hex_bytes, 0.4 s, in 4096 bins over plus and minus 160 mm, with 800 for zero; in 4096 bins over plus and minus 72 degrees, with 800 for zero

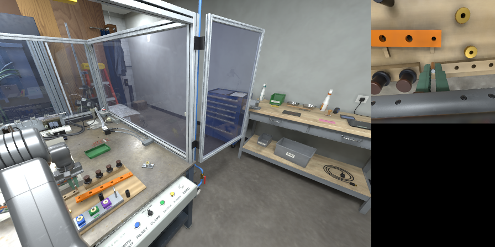R -594 621 539, 0 100 0, -67 0 -74, 8. Base. Camera 707, 0 42 91, 100 0 0

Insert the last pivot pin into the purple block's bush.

C39630750800800800FFF800800800
